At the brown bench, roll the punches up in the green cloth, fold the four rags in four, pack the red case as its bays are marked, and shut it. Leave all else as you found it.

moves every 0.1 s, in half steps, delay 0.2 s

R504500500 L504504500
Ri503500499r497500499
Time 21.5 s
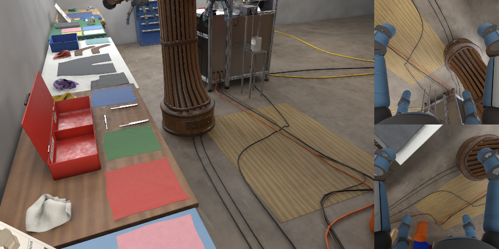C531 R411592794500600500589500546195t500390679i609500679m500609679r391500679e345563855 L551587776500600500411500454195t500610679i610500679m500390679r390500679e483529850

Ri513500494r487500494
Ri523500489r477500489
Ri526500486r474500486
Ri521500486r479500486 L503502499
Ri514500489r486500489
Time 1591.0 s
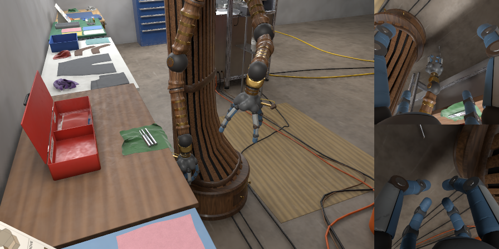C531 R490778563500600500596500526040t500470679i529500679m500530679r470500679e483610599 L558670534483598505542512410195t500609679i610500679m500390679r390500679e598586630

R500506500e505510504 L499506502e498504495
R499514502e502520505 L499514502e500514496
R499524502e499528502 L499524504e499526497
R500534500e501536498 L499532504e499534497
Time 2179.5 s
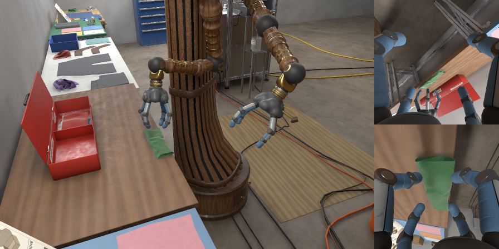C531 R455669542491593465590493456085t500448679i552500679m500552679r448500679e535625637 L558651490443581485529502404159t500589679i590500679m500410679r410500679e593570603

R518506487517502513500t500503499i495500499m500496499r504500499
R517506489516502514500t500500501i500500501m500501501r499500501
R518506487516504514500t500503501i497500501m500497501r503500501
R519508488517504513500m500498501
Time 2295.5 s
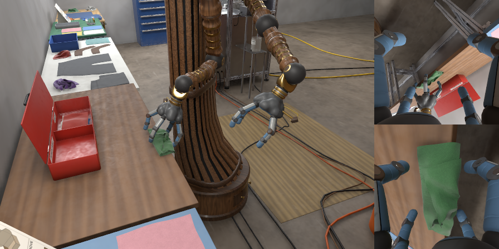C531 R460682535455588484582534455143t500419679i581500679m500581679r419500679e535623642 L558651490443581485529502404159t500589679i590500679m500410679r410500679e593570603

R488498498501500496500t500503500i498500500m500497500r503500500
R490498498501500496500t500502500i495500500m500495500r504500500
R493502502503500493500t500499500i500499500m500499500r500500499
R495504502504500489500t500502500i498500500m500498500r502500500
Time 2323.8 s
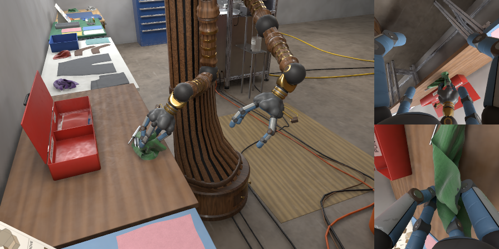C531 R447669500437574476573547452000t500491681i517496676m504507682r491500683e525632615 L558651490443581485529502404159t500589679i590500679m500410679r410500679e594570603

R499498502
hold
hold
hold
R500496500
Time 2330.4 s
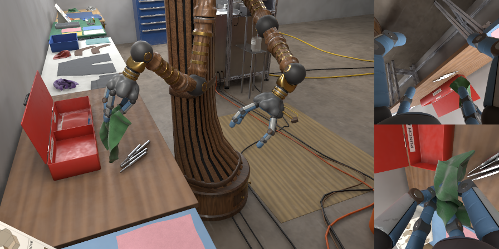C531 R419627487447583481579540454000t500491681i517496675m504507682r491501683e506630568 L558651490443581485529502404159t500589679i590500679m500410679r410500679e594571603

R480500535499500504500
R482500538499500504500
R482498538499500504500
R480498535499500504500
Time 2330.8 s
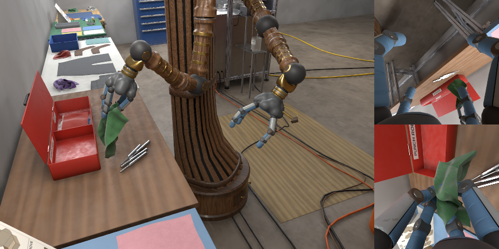C531 R415628495445581480578542453000t500491681i517496675m504507682r491501683e507631573 L558651490443581485529502404159t500589679i590500679m500410679r410500679e594571603

R480500535497500503500
R483500534497500503500
R489500524
hold
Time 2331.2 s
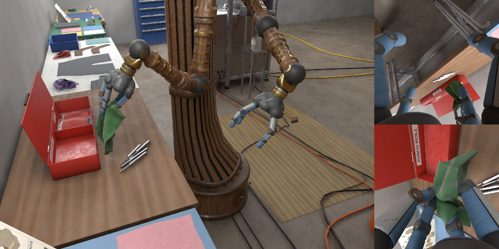C531 R411627502443579478577543453000t500491681i517496675m504507682r491501683e508632578 L558651490443581485529502404159t500589679i590500679m500410679r410500679e594571603

hold
R499498502
hold
hold
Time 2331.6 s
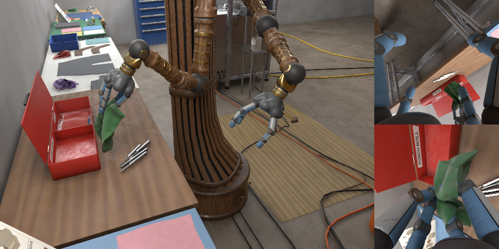C531 R410628503442579478577543453000t500491681i517496675m504507682r491501683e509633580 L558651490443581485529502404159t500589679i590500679m500410679r410500679e594571603

hold
hold
hold
hold
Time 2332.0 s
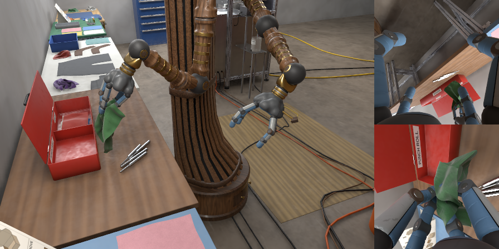C531 R410628504442579478577543453000t500491681i517496675m504507682r491501683e509633580 L558651490443581485529502404159t500589679i590500679m500410679r410500679e594571603

hold
hold
hold
hold
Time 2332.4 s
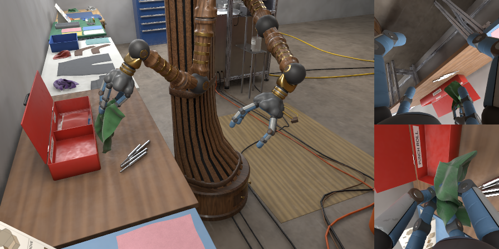C531 R410628504442579478577543453000t500491681i517496675m504507682r491501683e509633580 L558651490443581485529502404159t500589679i590500679m500410679r410500679e594571603

hold
hold
hold
hold
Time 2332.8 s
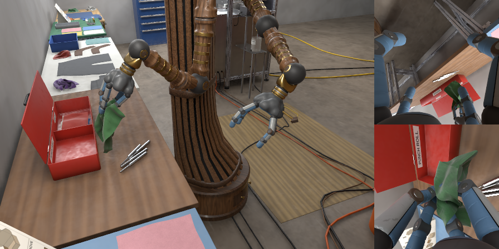C531 R410628504442579478577543453000t500491681i517496675m504507682r491501683e509632580 L558651490443581485529502404159t500589679i590500679m500410679r410500679e594571603

hold
hold
hold
R499500504
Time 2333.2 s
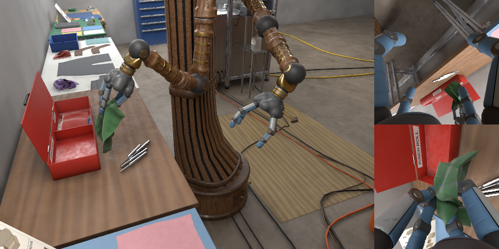C531 R410628504442579478577543453000t500491681i517496675m504507682r491501683e509633580 L558651490443581485529502404159t500589679i590500679m500410679r410500679e594571603

R488504510499500502500
R477508517
R471510521499500502500
R471510521499500502500
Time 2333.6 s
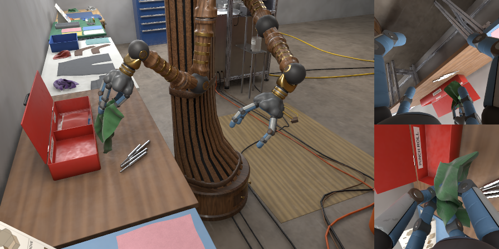C531 R408628505442578478576544453000t500491681i517496675m504508682r491501683e509633581 L558651490443581485529502404159t500589679i590500679m500410679r410500679e594571603

R471510521
R473510520499500504500
R473510520
R471510519
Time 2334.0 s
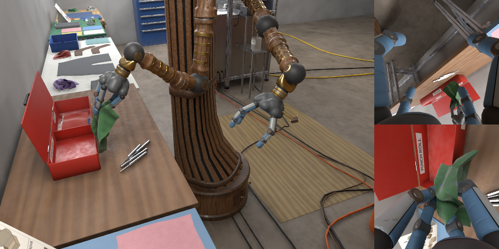C531 R402631508441578478576545453000t500491681i517496675m504508682r491501683e509633582 L558651490443581485529502404159t500589679i590500679m500410679r410500679e594571603

R467514513
R466518504
R464522499e494498481
R464520499498500499500
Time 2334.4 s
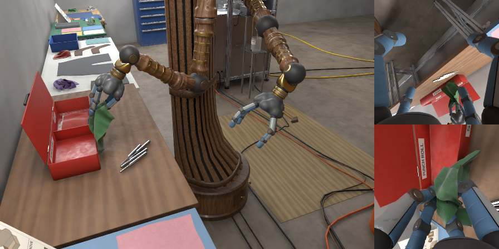C531 R396634511440577478576545453000t500491681i517496675m504508682r491501683e508633582 L558651490443581485529502404159t500589679i590500679m500410679r410500679e594571603

R467520498
R463520503
R463520501500500500500
R464520499501500498500e489492472
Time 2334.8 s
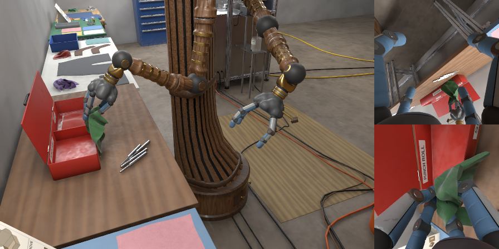C531 R388639510441577478576545453000t500491681i517496675m504508682r491501683e506632579 L558651490443581485529502404159t500589679i590500679m500410679r410500679e594571603

R465522496e487492467
R463520490501500498500e482490468
R462522492
R461520490501500498500
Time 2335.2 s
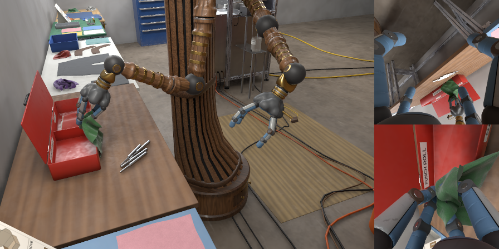C531 R380644509442578478577544453000t500491681i517496675m504508682r491501683e504631574 L558651490443581485529502404159t500589679i590500679m500410679r410500679e594571603

R462520492501500496500
R460518492501500496500
R460520492e481484454
R463522490499500497500
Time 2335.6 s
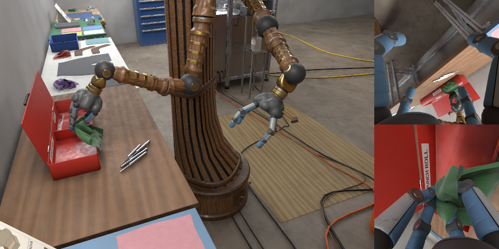C531 R372649506444580479578543453000t500491681i517496675m504507682r491501683e499628567 L558651490443581485529502404159t500589679i590500679m500410679r410500679e594571603

R470524489500500496500
R472526494502502494500
R475526493502500494500
R474526495502500494500
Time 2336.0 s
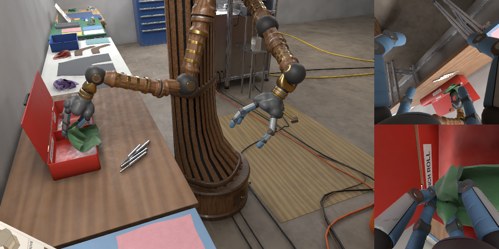C531 R364655504446582480579540454000t500491681i517496675m504507682r491501683e494625560 L558651490443581485529502404159t500589679i590500679m500410679r410500679e594571603

R474528495502500494500
R475528493502500494500e480480469
R482524496e488482470
R493524497501500498500e494488476
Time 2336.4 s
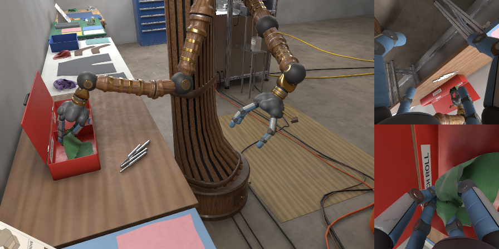C531 R359660502449584481580538454000t500491681i517496675m504507682r491501683e489622555 L558651490443581485529502404159t500589679i590500679m500410679r410500679e594571603

R495524502501500496500
R493522502
R491522501501502496500
R494524500
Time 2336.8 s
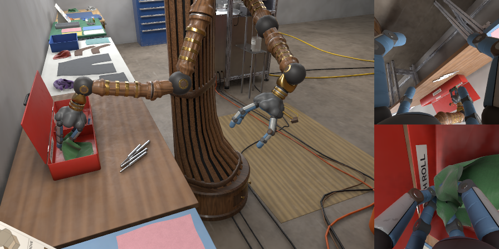C531 R356667501452586482582536455000t500491681i517496675m504507682r491501683e487619550 L558651490443581485529502404159t500589679i590500679m500410679r410500679e594571603

R494524498501500496500
R496522500
R495512502
R499502504
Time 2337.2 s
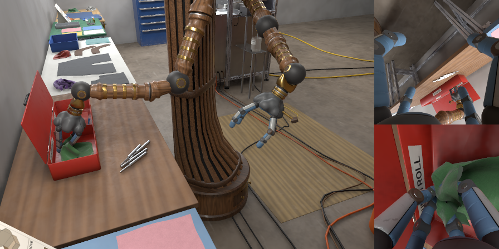C531 R355673500454587483582535455000t500491681i517496675m504507682r491501683e485618549 L558651490443581485529502404159t500589679i590500679m500410679r410500679e594571603

hold
hold
hold
R499500502
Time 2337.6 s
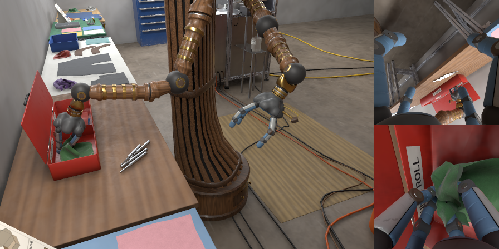C531 R355673501454587483582535455000t500491681i517496675m504507682r491501683e484618549 L558651490443581485529502404159t500589679i590500679m500410679r410500679e594571603

hold
hold
hold
hold
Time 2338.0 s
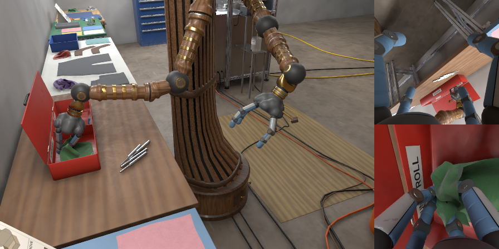C531 R355674500454587483582535455000t500491681i517496675m504507682r491501683e484618549 L558651490443581485529502404159t500589679i590500679m500410679r410500679e594571603

hold
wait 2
R499506502499500497500t500527482r540499474
R497512501t500521486i480504489m496472480r532499480
R497514503501500498500t500504495i491504498m496495494r511499491
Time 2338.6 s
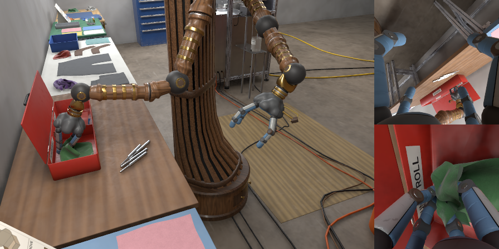C531 R355674500454587483582535455000t500491681i517496675m504507682r491501683e484618549 L558651490443581485529502404159t500589679i590500679m500410679r410500679e594571603

R497512501501500498500t500499498i493504503m496502497r501500495
R499506502501500498500t500490500i500504504m496510499r493499496
Rt500490499i503504502m497511497r485499498
Rt500490498m498510497r490499495
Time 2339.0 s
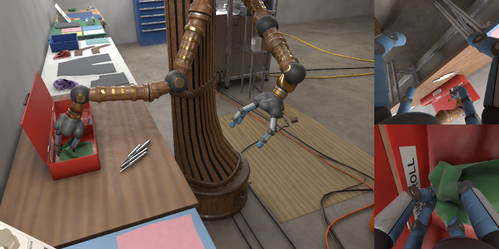C531 R354677500456588483583533455001t500489680i516497677m502510681r488501683e483617548 L558651490443581485529502404159t500589679i590500679m500410679r410500679e594571603

Rt500498499i503500500m499505499r496500498
Rt500501500i501499500m500500501r502500500
Rr503500502
Rr503500501
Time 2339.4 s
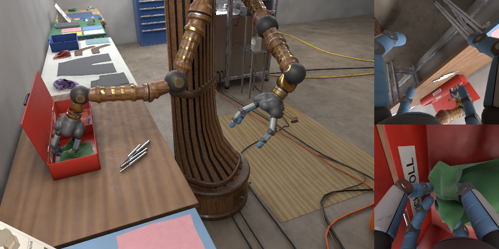C531 R354677500456588484583533455022t500479678i518501679m499520677r478500677e483617548 L558651490443581485529502404159t500589679i590500679m500410679r410500679e594571603

Rt500503499i494500498m500497499r503500498
Rt500507497i488500495m500492496r508500495
Rt500508497i487500494m500491495r509500495
Rt500503498i495500497m500496497r504500498
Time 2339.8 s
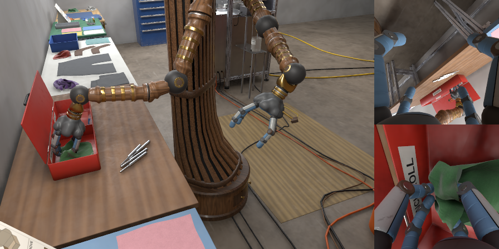C531 R354677500456588484583533455017t500482678i517500679m500518678r482500679e483617548 L558651490443581485529502404159t500589679i590500679m500410679r410500679e594571603

R501500503t500497501i504500501m501502501r496500502
Rt500494502i509500502m501505502r492500504
R500498504t500494502i509500502m501506502
hold
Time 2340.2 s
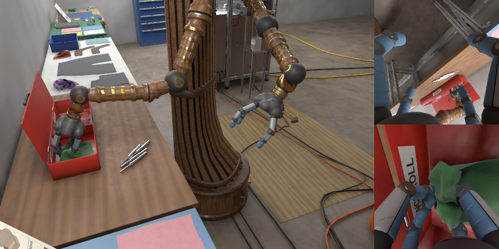C531 R355677500456588484583533455010t500485677i512500677m499515676r487500676e483617548 L558651490443581485529502404159t500589679i590500679m500410679r410500679e594571603

Rt500497501i504500501m500504501r497500501
Rt500497500i503500500r497500500
R501500503
hold
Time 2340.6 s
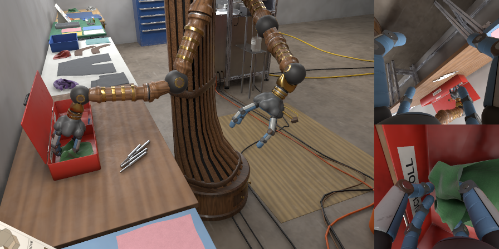C531 R355677501456588484583533455023t500478679i521500679m500521679r479500679e483617549 L558651490443581485529502404159t500589679i590500679m500410679r410500679e594571603

Rt500498500i503500500m500503500r497500500
Rt500497500m500504500r497500500
R501498503t500498500m500503500
hold
R501496503t500499500i501500500m500501500r499500500
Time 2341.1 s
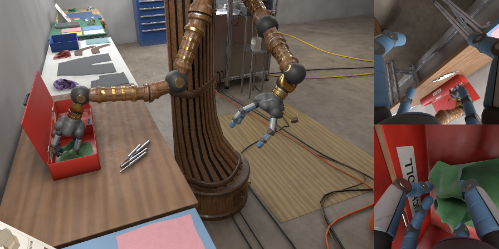C531 R355677501456588484583533455029t500475679i524500678m500524679r476500679e484617549 L558651490443581485529502404159t500589679i590500679m500410679r410500679e594571603

R501490503499500502500
R501482503499500504500i501500500m500501500r499500500
R500478504499500504500m500501500
R500476504499500504500
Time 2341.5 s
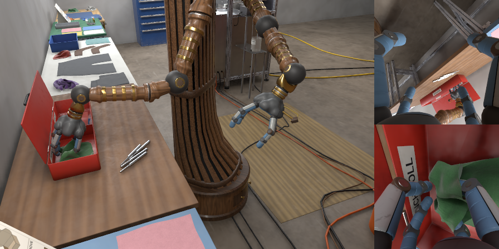C531 R355676501455588484583534455032t500474679i526500679m500526679r474500679e484618549 L558651490443581485529502404159t500589679i590500679m500410679r410500679e594571603

R501478503497500503500
R499478502497500503500
R497476503499500504500
R497476503498500506500
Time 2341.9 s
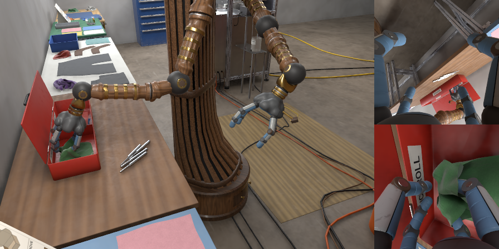C531 R355671501453586482582536455033t500474679i526500679m500526679r474500679e486619550 L558651490443581485529502404159t500589679i590500679m500410679r410500679e594571603

R497476501498500506500
R499476502499500504500t500499500i502500500m500501500r498500500
R501474503500500500500
R503474503501500496500t500498500i502500500m500502500
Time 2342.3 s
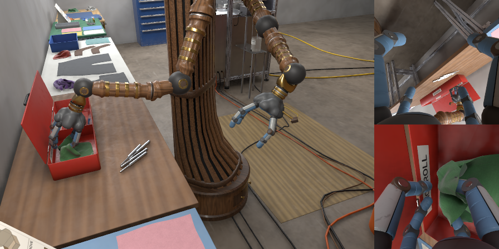C531 R355667500450584481580538454033t500474679i526500679m500526679r474500679e487619551 L558651490443581485529502404159t500589679i590500679m500410679r410500679e594571603

R504472501501500496500
R504474501501500496500
R503484503
hold
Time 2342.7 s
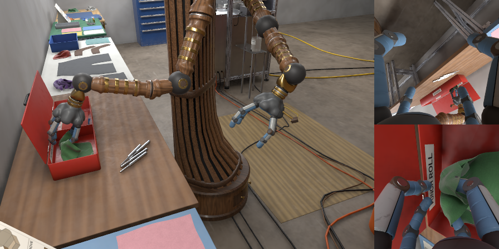C531 R356661500450585482581537454037t500472679i528500679m500528679r472500679e487619550 L558651490443581485529502404159t500589679i590500679m500410679r410500679e594571603

hold
hold
R499498502
R499496502t500499500i501500500m500501500r498500500
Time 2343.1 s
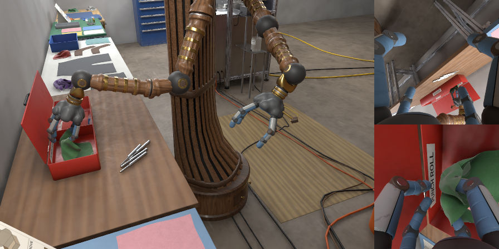C531 R356659501451586482581537455037t500471679i528500679m500529679r472500679e486618549 L558651490443581485529502404159t500589679i590500679m500410679r410500679e594571603

R501486503501500498500
R506478502501500496500t500497500i503500500m500503500r497500500
R510478502501500492500t500497500i503500500m500503500r497500500
R512482502504500491500
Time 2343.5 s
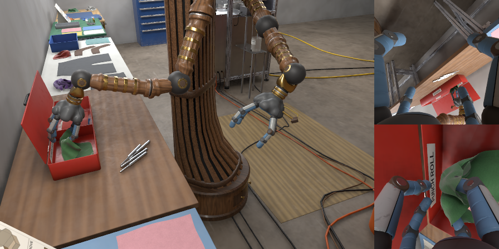C531 R356658500452586482581536455039t500471679i529500679m500529679r471500679e486618548 L558651490443581485529502404159t500589679i590500679m500410679r410500679e594571603

R512484502504500491500t500496500i505500500m500504500r496500500
R515486501504500491500t500497500i503500500m500503500
R515486501504500491500t500495500i506500500m500505500r494500500
R515486501503500493500t500498500i503500500m500503500r497500500
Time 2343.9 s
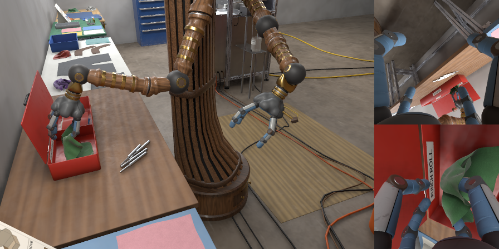C531 R359654500457589484583532455046t500467679i532500679m500532679r468500679e485616546 L558651490443581485529502404159t500589679i590500679m500410679r410500679e594571603

R515484501503500493500t500495500i506500500m500506500r494500500
R515484501504500491500t500497500i503500500m500503500r497500500
R513484500502500490500t500494500i506500500m500506500r494500500
R515486501504500491500t500498500i502500500m500503500r497500500
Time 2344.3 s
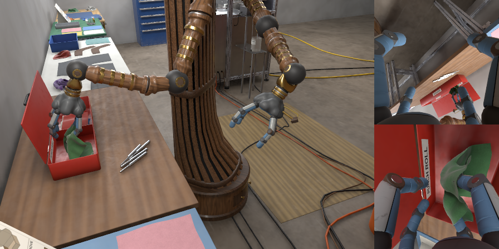C531 R363652500462592486585529456055t500463679i538500679m500537679r463500679e484615544 L558651490443581485529502404159t500589679i590500679m500410679r410500679e594571603

R515488501504500491500t500494500i506500500m500506500r494500500
R515486501504500491500t500497500i503500500m500503500r497500500
R515486501504500491500t500494500i506500500m500506500r494500500
R513486500504500491500t500498500i503500500m500503500r497500500
